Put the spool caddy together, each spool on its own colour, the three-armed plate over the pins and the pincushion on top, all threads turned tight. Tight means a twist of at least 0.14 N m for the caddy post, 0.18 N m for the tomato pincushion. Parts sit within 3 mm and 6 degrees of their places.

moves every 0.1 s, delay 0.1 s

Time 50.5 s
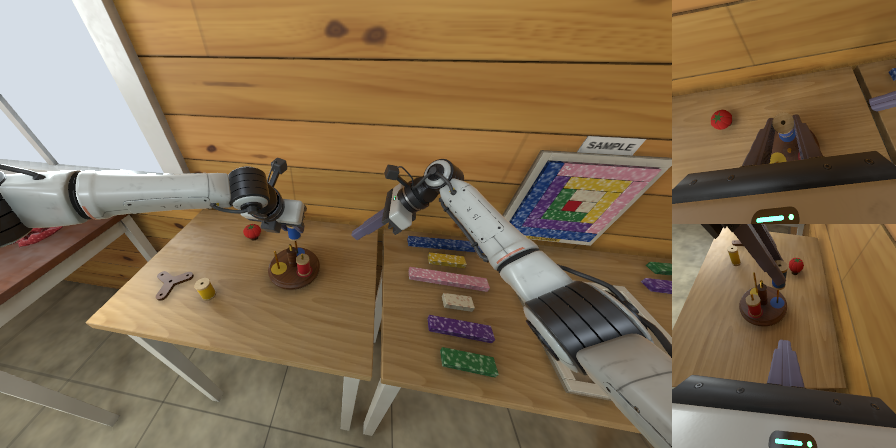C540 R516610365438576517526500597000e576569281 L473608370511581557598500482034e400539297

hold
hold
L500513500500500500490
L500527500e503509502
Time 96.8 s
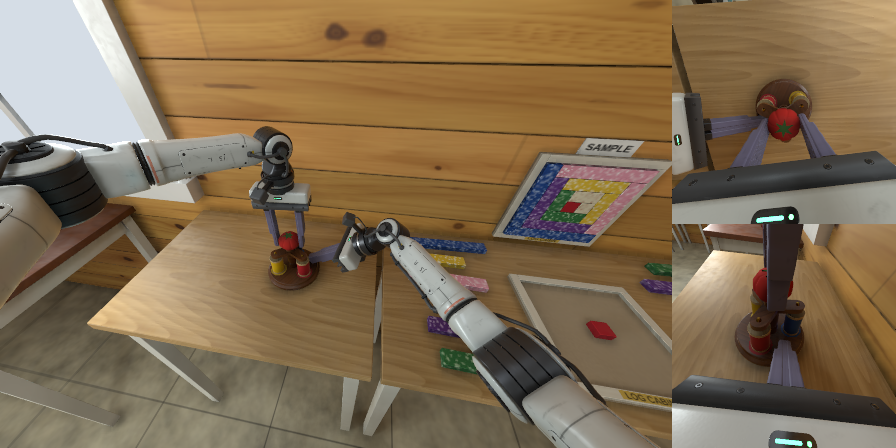C540 R484631361425561526532499595000e562585274 L472611358500600500402500517055e418537306

L501501499500532500500
L501500499500511500500
hold
L500501500499496500500
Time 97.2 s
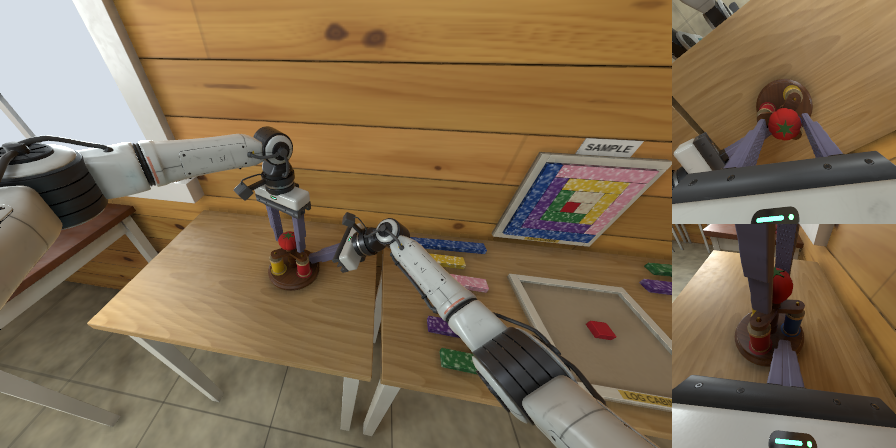C540 R484631361425561526532499595000e562585274 L472611358500600500415500553066e418537306

L500501501500477500500
L500501501500457500500
L499501500500448500500
L499501500500446500500
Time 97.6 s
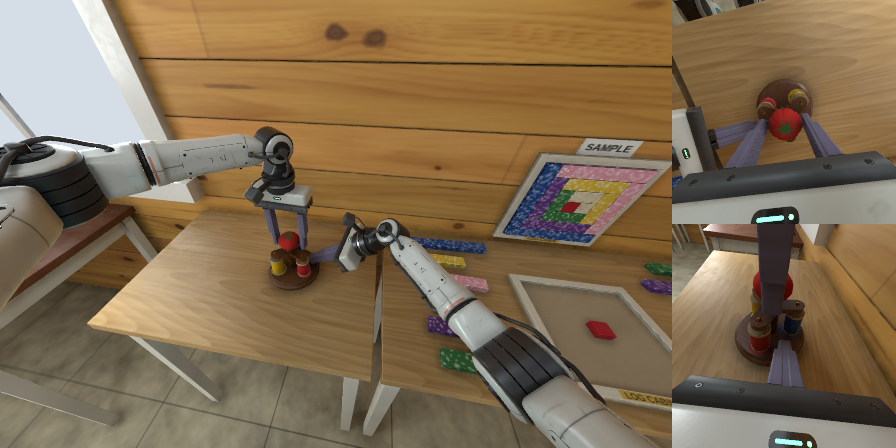C540 R484631361425561526532499595000e562585274 L472611358500600500401500513066e418537306

L500501501500446500500
L500500501500446500500e501496500
L500500500500446500500
L500500500500446500500
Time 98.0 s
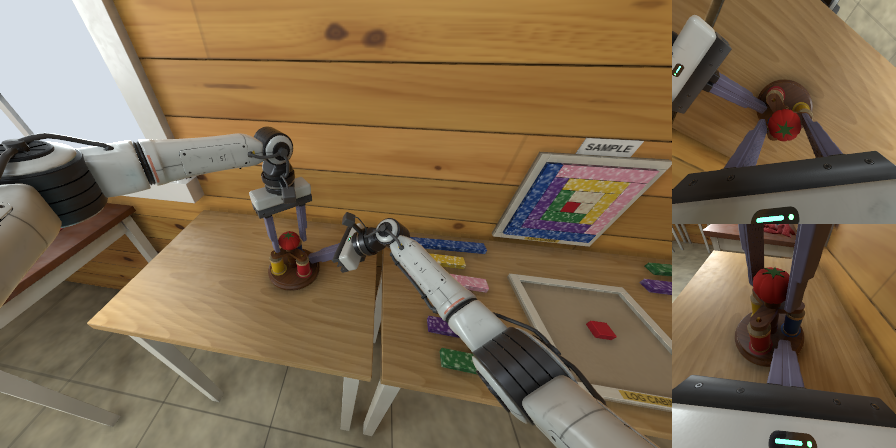C540 R484630361425561526532499595000e562585274 L472611358500600500423500437066e418536306

L500501501500446500500
L500501501500445500500
L500500500500445500500
L500500500500446500500e501494500
